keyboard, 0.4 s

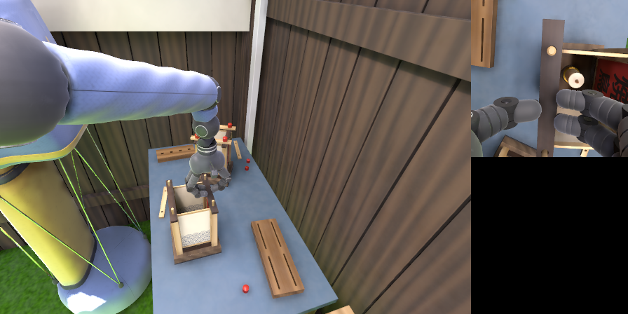R -67 591 586, 0 100 0, -95 0 -30, 14, tips 0 -21 159, 15 16 160, -15 16 161. Base. Camera 1626, 3 60 80, 100 -5 0

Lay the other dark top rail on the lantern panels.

> z9 thumb 0 -8 2 index 0 7 1 middle 0 9 2
